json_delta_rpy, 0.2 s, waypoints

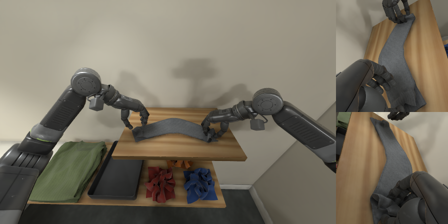R 417 -185 346, 4 6 -100, 47 88 7, 21, tips 15 27 124, 21 63 126, 4 64 125, -13 65 121, -28 68 109. L 425 127 393, 1 -2 -100, -42 91 -2, 36, tips 15 -21 124, 21 -73 125, 4 -72 126, -13 -73 121, -28 -75 109. Base. Head 0 35. Camera 80 0 703, 81 0 -58, 0 -100 0

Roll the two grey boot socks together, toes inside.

{"right": {"position": {"x": 2.8, "y": 5.3, "z": -2.6}, "rotation": {"roll": -0.1, "pitch": 0.1, "yaw": 0.0}, "grip": 0.07, "thumb": {"thumb_x": 0.0, "thumb_y": 6.9, "thumb_z": 0.2}, "index": {"index_x": 0.1, "index_y": -10.3, "index_z": -0.5}, "middle": {"middle_x": 0.0, "middle_y": -8.0, "middle_z": 0.0}, "ring": {"ring_x": 0.0, "ring_y": -8.0, "ring_z": 0.0}, "little": {"little_x": 0.4, "little_y": -9.5, "little_z": 0.0}}, "left": {"position": {"x": -0.3, "y": -0.6, "z": 0.1}, "rotation": {"roll": 0.2, "pitch": -0.1, "yaw": 0.2}, "grip": 0.38, "thumb": {"thumb_x": 0.1, "thumb_y": -0.1, "thumb_z": 0.0}, "index": {"index_x": 0.0, "index_y": -0.1, "index_z": 0.0}, "middle": {"middle_x": 0.0, "middle_y": -0.1, "middle_z": 0.0}, "ring": {"ring_x": 0.3, "ring_y": 0.4, "ring_z": -0.1}, "little": {"little_x": 0.5, "little_y": 0.2, "little_z": 0.6}}, "base": {"forward": 0.0, "left": -0.3, "turn_left": 0.0}}
